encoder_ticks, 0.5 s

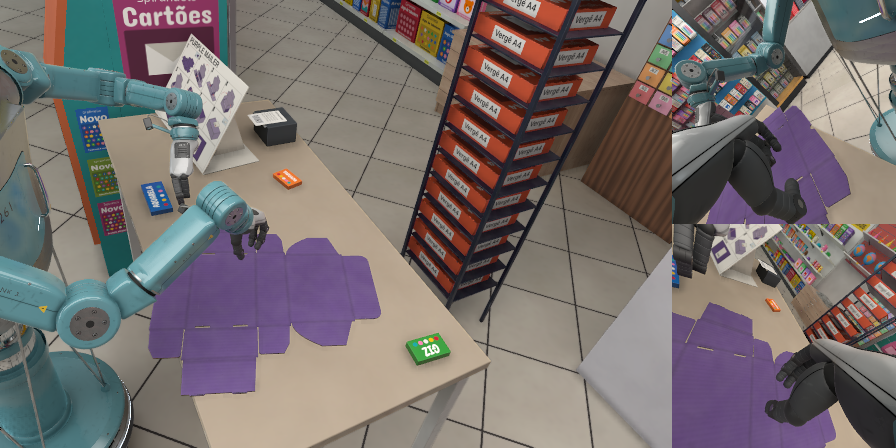R joints 57 2 -32 80 40 -85 -16, 575 1 141, 0 0 -100, 57 82 0, 30, tips 15 24 124, 21 69 125, 4 69 125. L joints 49 55 -42 114 95 -71 -42, 419 183 138, 1 -9 -100, -9 99 -9, 29, tips 16 -16 107, 16 -77 108, 6 -44 74. Torso joints 280. Base. Camera 567 -792 897, 19 74 -64, 98 -13 13
2702,2067,1682,2956,2499,1083,1870,30,15,24,124,21,69,125,4,69,125,2601,2677,1572,3346,3126,1238,1574,29,16,-16,107,16,-77,108,6,-44,74,280,0,0,2048

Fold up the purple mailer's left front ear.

2714,2078,1677,3022,2497,1054,1901,30,15,24,124,21,69,126,4,70,125,2592,2692,1614,3397,3119,1231,1599,29,16,-16,107,16,-77,108,6,-44,74,228,0,0,2048
